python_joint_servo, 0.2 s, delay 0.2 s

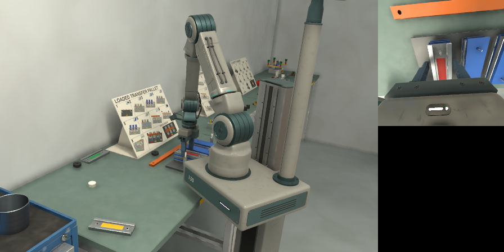R joints 84 30 -15 136 27 17 -63, 15 -343 66, 0 0 -100, -86 -51 0, 62. Torso joints 603. Base. Camera 807 856 691, -52 -79 -33, -84 53 7
arm.servo_j([1.460, 0.520, -0.269, 2.373, 0.467, 0.290, -1.103])
arm.gripper.move(0.062)
torso.move(0.603)
base.move(0.000, 0.000, 0.000)

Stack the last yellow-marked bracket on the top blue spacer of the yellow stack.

arm.servo_j([1.321, 0.417, -0.370, 2.393, 0.396, 0.381, -0.996])
base.move(0.000, 0.000, -0.001)
